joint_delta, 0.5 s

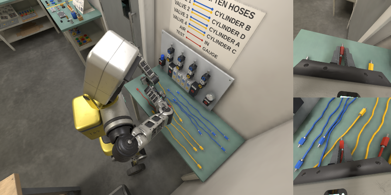R joints 63 -20 -114 63 39 -97 -46, 415 73 19, 55 -42 -72, -61 -79 -1, 13. L joints 76 47 -122 99 60 -102 -9, 331 397 38, -20 76 -62, 97 25 0, 15. Torso joints 464. Base. Camera 110 -379 986, 16 51 -84, 93 -37 -5

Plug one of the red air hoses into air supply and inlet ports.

R500501500501500500500514 L500501499499499499500486 B500500500
